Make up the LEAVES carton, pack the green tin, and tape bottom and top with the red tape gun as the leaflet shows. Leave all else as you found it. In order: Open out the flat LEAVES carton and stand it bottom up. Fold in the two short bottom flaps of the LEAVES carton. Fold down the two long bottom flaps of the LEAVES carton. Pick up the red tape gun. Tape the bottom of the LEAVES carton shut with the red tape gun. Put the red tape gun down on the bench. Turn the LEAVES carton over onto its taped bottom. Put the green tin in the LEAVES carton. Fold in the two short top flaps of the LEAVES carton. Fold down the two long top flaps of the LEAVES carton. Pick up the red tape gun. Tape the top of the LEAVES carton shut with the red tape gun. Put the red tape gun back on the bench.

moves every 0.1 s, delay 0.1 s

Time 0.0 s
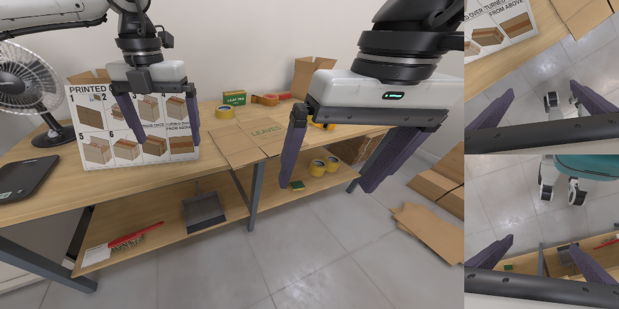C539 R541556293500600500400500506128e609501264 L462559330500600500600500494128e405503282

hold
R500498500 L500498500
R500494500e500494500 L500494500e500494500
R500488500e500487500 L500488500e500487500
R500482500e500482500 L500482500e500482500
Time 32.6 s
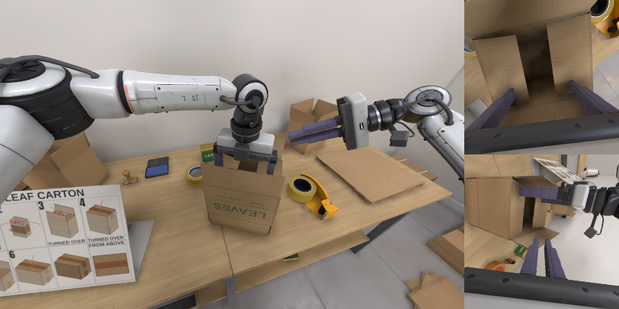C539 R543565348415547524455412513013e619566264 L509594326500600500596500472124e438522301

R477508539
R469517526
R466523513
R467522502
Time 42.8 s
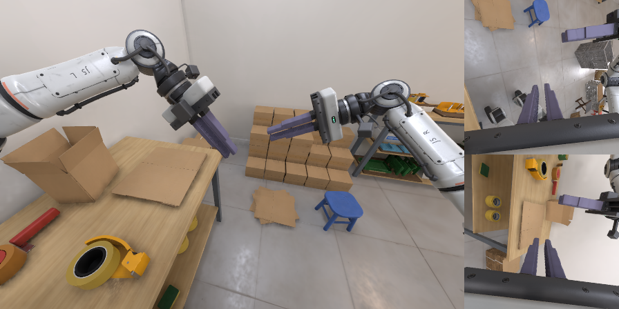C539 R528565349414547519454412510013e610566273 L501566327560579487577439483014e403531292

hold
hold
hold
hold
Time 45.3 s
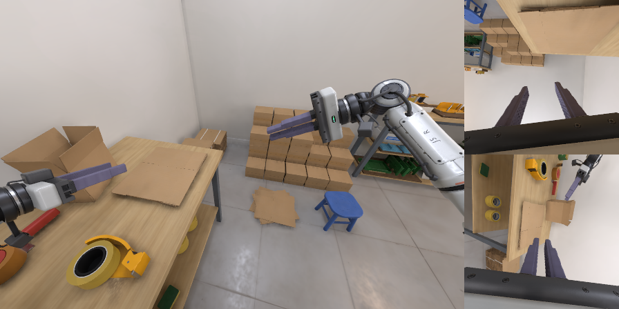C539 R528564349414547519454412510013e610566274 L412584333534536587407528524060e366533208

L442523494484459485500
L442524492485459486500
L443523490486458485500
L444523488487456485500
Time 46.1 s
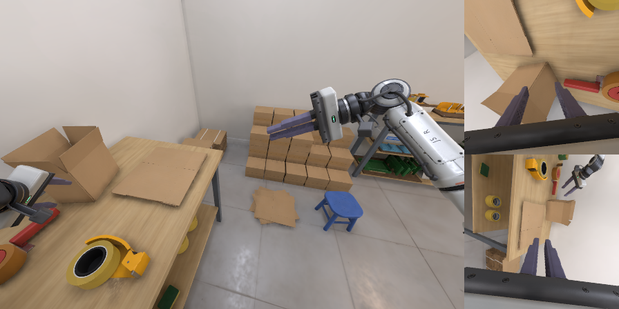C539 R528564349414547519454412510013e610566274 L360606322458576549487548413060e364539222

L454524483494456482500
L457525482495457481500
L461525482497458479500
L464523483498460479500
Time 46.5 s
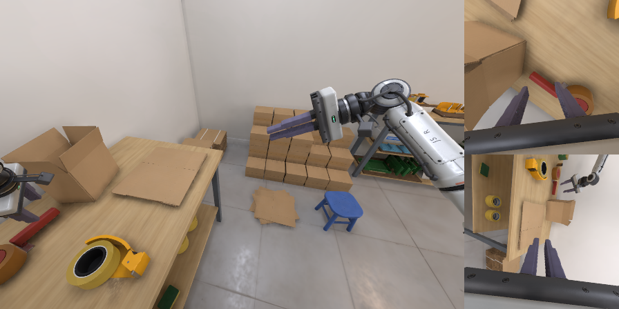C539 R528564349414547519454412510013e610566274 L340617314462592513557534425060e364542233

L469520486499464479500
L474518489500470481500e503504522
L480514491501478485500
L485509494502484489500
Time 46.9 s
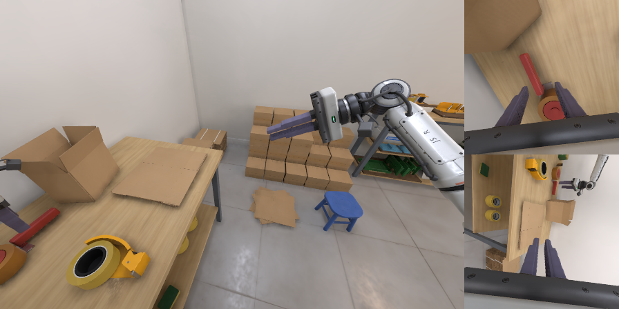C539 R528565349414547519454412510013e610566273 L328626309490599499593509464060e366545243

L491507495501490493500
L495503498501495496500
L497501499500498499500
hold
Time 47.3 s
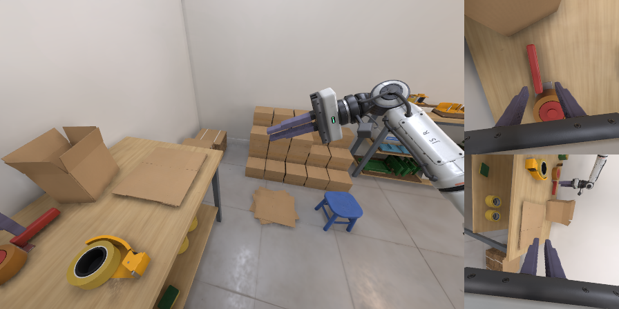C539 R528565349414547519454412510013e610566273 L325629307500600500597500476060e367546247

hold
hold
hold
L499500499
hold
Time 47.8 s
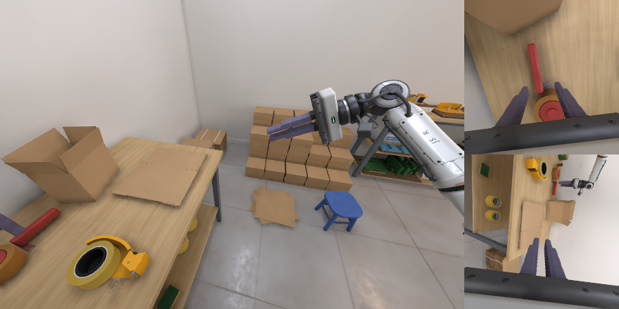C539 R528565349414547519454412510013e610566273 L324629307500600500597500476060e367546247

hold
hold
L496516503500499500500
L493533506500498500500
L495539505
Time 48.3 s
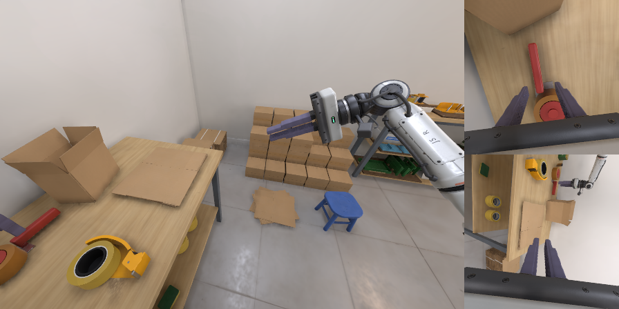C539 R528565349414547519454412510013e610566274 L323634308500600500597500477060e369550252

L498534502
L499523500
L500515500
L500507500
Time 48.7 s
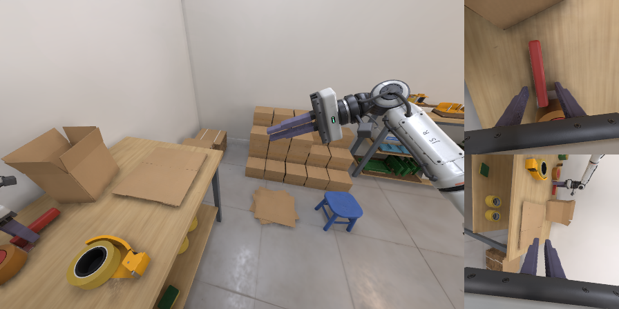C539 R528565349414547519454412510013e610566273 L322646308500600500598500478060e372555257

hold
hold
L500500500500500500460
L500500500500500500460
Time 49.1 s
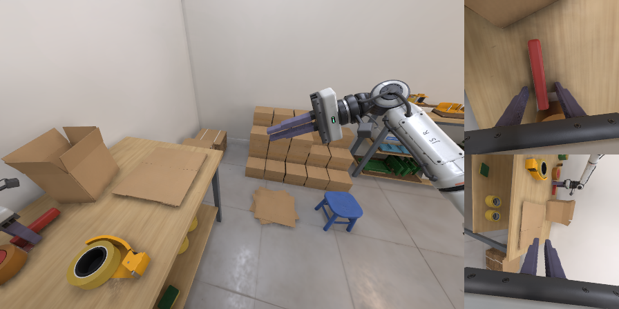C539 R528565349414547519454412510013e610566273 L322647308500600500598500478060e372556258

L500500500500500500460
L499500500500500500460
L500500500500500500474
hold
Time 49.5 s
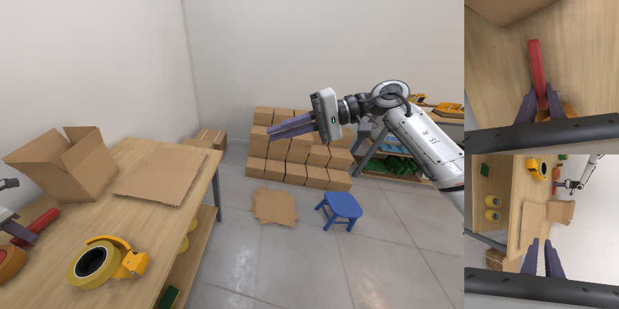C539 R528565349414547519454412510013e610566273 L322648308500600500598500478022e372556258

hold
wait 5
L500490500
L500482500
L500485499
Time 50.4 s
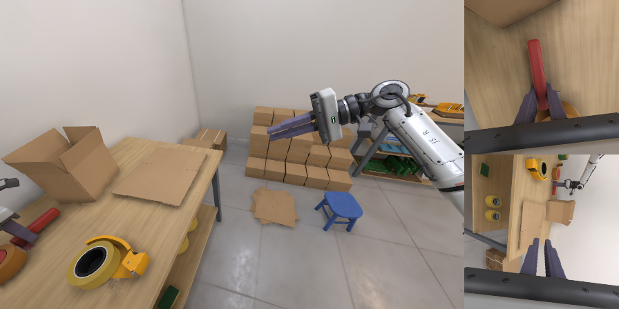C539 R528565349414547519454412510013e611566273 L323646309500600500598500478022e372555256

L501492499
L501497500
hold
L501499499499501500500
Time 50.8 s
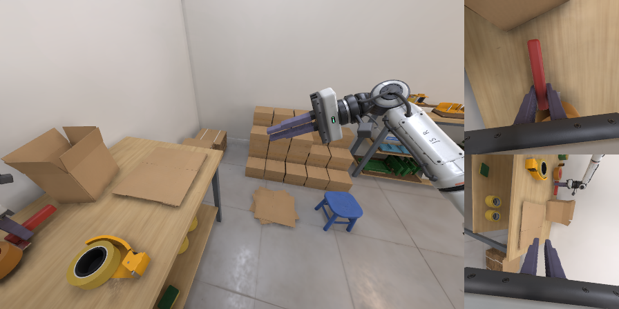C539 R528565349414547519454412510013e610566273 L322643308500600501598500478022e370553254

L502499493498508500500
L504499487498516500500
L505498483499519500500
L505498483499519499500
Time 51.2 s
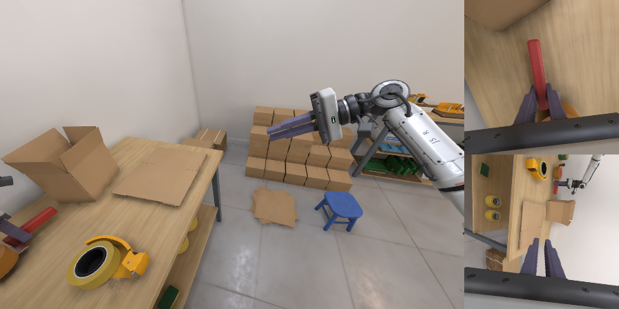C539 R528565349414547519454412510013e610566273 L323643306500600500594500466022e369552251

L505499484499519499500
L505500484498519500500
L505499484499518500500
L505499484499518500500
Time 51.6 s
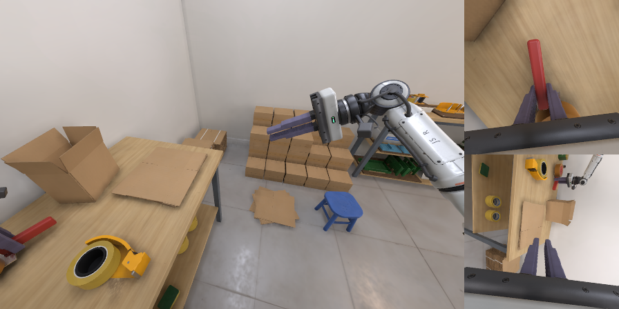C539 R528565349414547519454412510013e610566273 L325643299500600500580500440022e366548242

L504499486499516500500
L504501489498513500500
L502504493498508501500
L500506497
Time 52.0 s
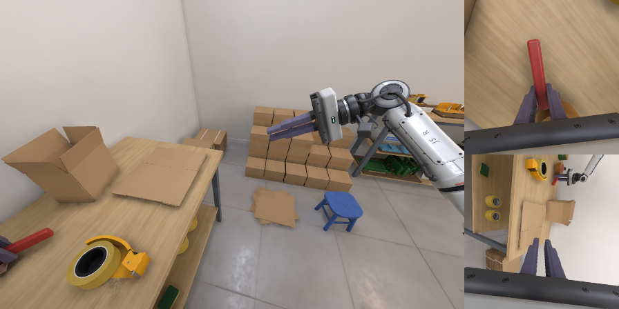C539 R528565349414547519454412510013e610566273 L327643293501600500563499422022e365545236

L499507499
L500507500
L500504500500500501500
hold
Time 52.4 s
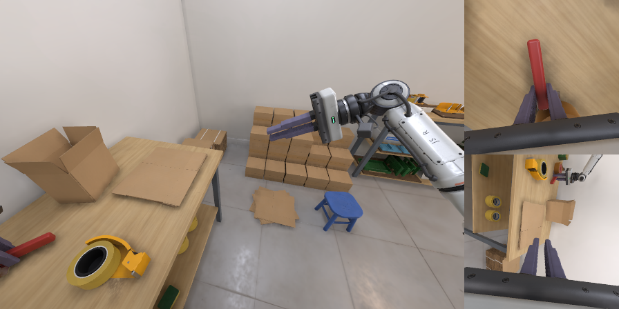C539 R528565349414547519454412510013e610566273 L328647293501600499561499421022e365546237

hold
hold
L500500500500500500538
hold
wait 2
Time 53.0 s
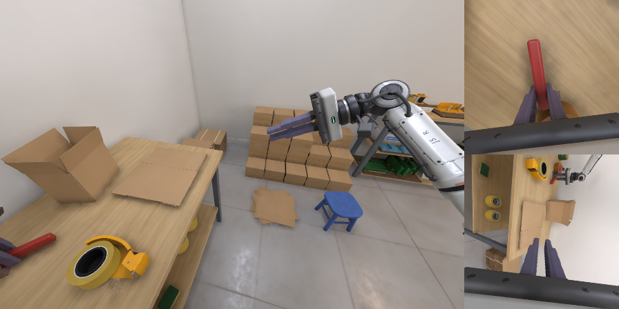C539 R528565349414547519454412510013e610566273 L327648293500600500561500421022e365546237

hold
hold
L501499500499500501500
L503494501495500506500
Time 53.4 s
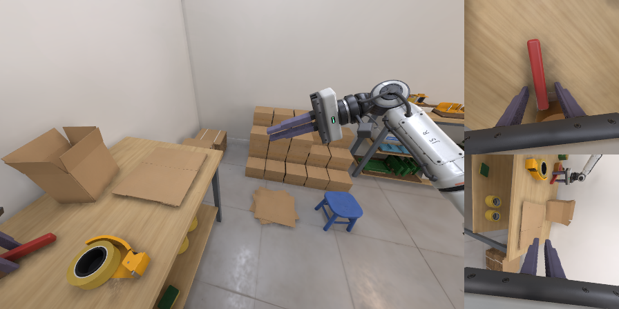C539 R528565349414547519454412510013e610566273 L327647293500600500561500421060e365546237

L504489503491500512500
L505486504489500515500
L505485504489500515500
L504485504489500515500
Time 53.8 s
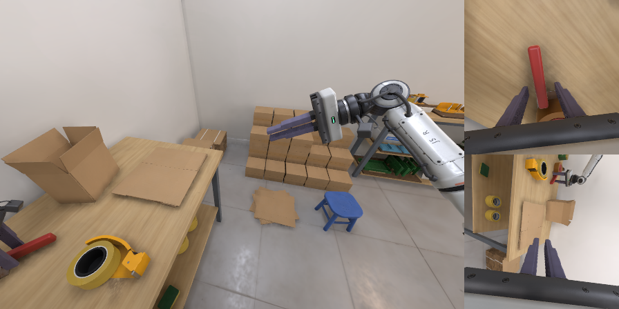C539 R528565349414547519454412510013e610566273 L329643293485598488561500421060e365546238

L504485504488500515500
L505484504488500515500
L506484504489500515500
L506484504489500515500
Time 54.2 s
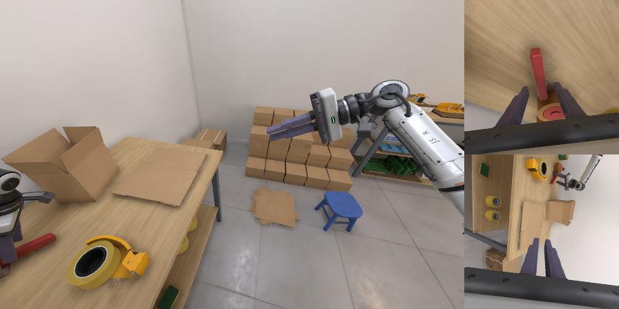C539 R528565349414547519454412510013e610566273 L331636295464589472561500421060e367549245

L505485504489500514500
L503490502493500509500
hold
hold
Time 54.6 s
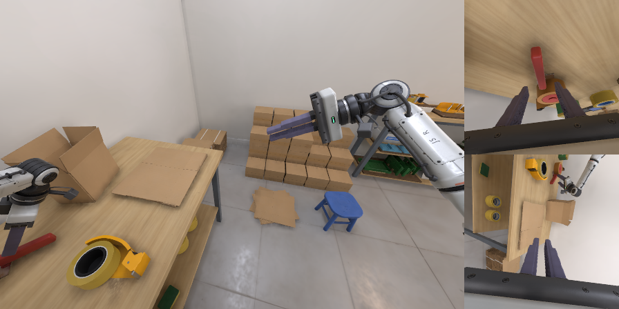C539 R528565349414547519454412510013e610566273 L333630297448576461561500421060e370552253

hold
hold
hold
L494514496
L488527491
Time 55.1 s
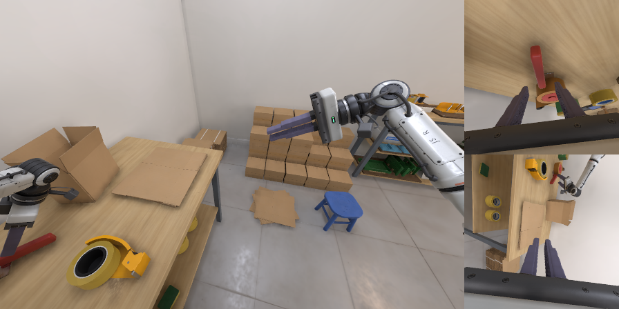C539 R528565349414547519454412510013e610566273 L333630297448575460561500421060e370552254

L485531489
L486527490
L490519492
L494512495500501500500
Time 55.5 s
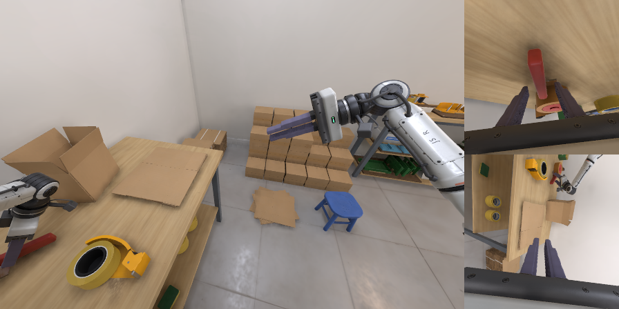C539 R528565349414547519454412510013e610566273 L327642293448575460561500421060e371556254

L497505497
hold
L500500500
L500500500500500500460
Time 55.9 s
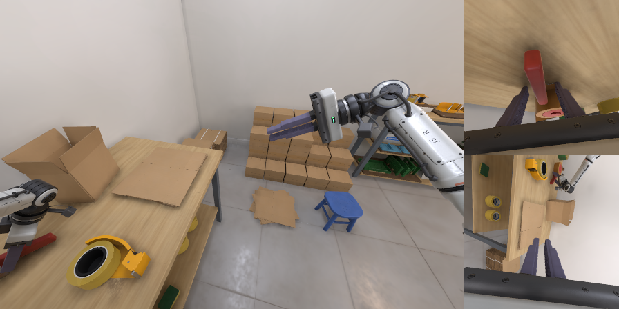C539 R528565349414547519454412510013e610566273 L326645291447575460560500420060e371557254

L500500500500500500460
L500500500500500500460
hold
L500500500500500500460
L500500500500500500468
hold
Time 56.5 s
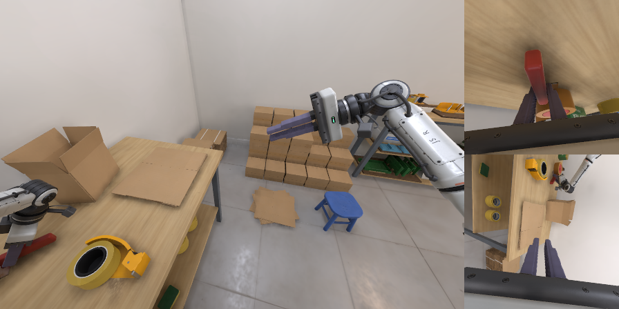C539 R528565349414547519454412510013e610566273 L326645291447575460560500420022e371557254

hold
hold
hold
L500490500
L500482500
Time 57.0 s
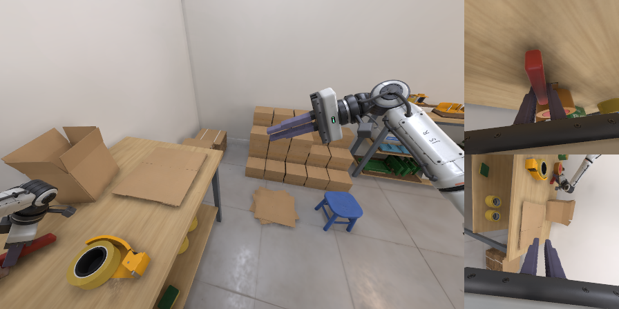C539 R528565349414547519454412510013e610566273 L326645291447575461560500420022e371557253

L499484499
L500493500
hold
L500498500
